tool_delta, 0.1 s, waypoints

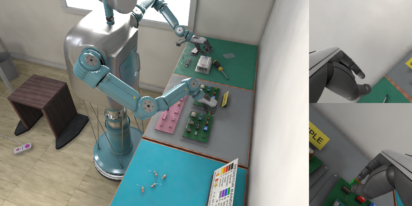R 296 967 870, 11 99 -3, 94 -12 -33, 0, tips 15 37 124, 16 59 125, 7 44 63. L 329 858 1278, 53 80 -30, -70 60 39, 7, tips 15 -31 124, 15 -63 125, 6 -44 74. Base. Camera 1020, 0 72 70, 100 0 0

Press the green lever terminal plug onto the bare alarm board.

R500499518499500501501t502513496i502488496m500500501 L500500500500500500501t500499500i500500500m500500500 B500501500
